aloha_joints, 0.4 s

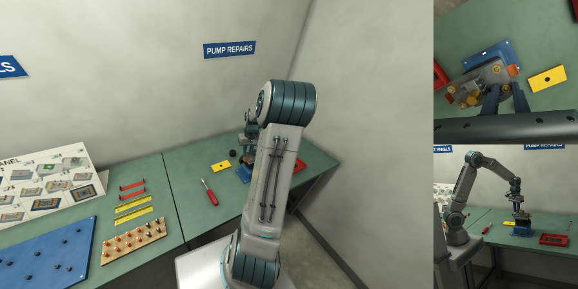R joints 36 24 8 106 -5 51 -10, 477 -234 174, -1 0 -100, 26 97 0, 21. Torso joints 557. Base. Head -20 41. Camera 3 121 727, 71 -26 -66, -35 -94 0
[0.620, 0.411, 0.140, 1.853, -0.080, 0.888, -0.181, 0.19, 0.557, 0.000, 0.000, 0.000, -0.354, 0.715]

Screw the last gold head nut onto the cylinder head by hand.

[0.819, 0.430, 0.387, 1.857, -0.202, 0.895, -1.065, 0.19, 0.557, 0.000, 0.000, 0.000, -0.354, 0.715]
